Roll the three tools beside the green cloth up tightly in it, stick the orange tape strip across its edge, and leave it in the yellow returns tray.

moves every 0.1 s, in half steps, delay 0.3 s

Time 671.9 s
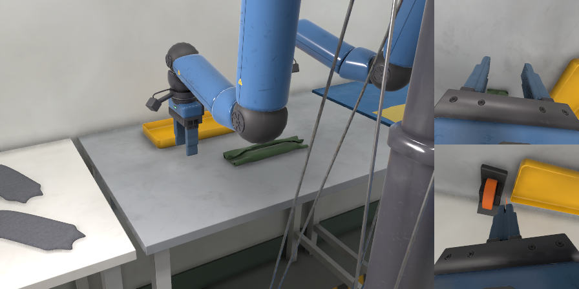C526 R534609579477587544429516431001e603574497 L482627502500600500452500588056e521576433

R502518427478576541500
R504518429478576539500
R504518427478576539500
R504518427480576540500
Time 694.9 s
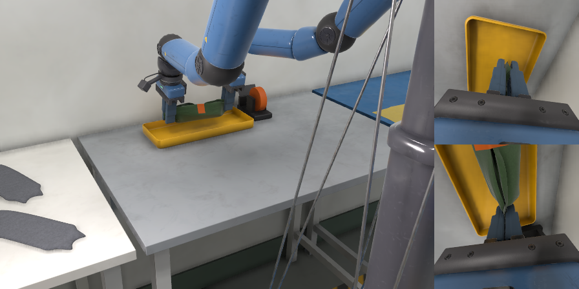C526 R509631583490598517451480585006e574557521 L465631557490598518451480584011e504563474

hold
hold
R500514498 L500514502
R502528498 L500528502
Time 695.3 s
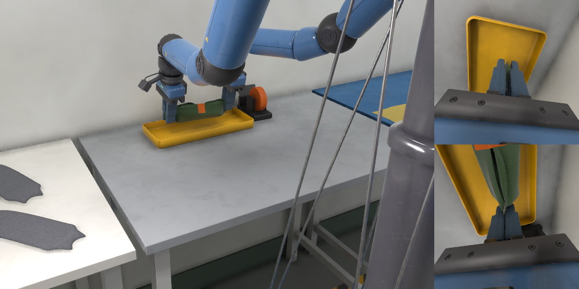C526 R509630582489598518451479584006e574557520 L465630557489598518451479584011e504563474

R502534500 L500532502
R502534500500502500500 L500532502502502500500
R502532498 L500532500
R502526498 L500528500
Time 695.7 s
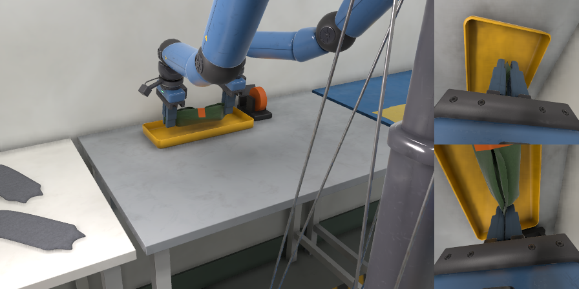C526 R509635582490598518451479584006e574557521 L465635557489598518451480584011e503562475

R502516500 L502514500
hold
hold
L500500500
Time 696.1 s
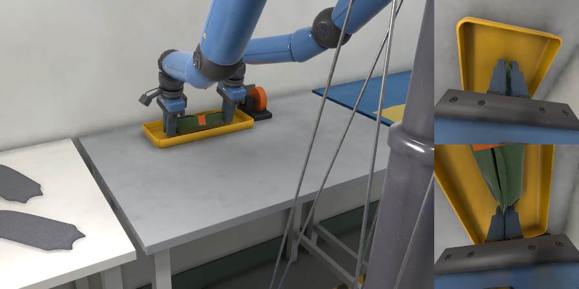C526 R509641582490598518451479585006e572555523 L465641557490598518451479585011e502561476

hold
hold
hold
hold
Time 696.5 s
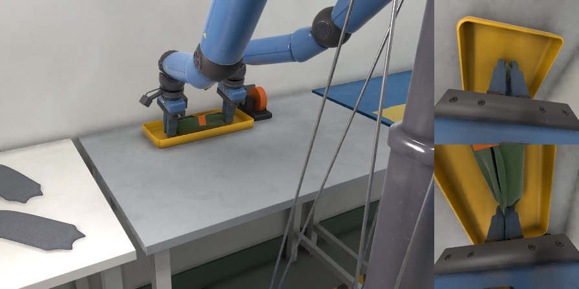C526 R509642582490598518451479585006e572554523 L465641557490598518451479585011e502561476

R500500498500500500528 L500498500500500500524
hold
R500498500
hold
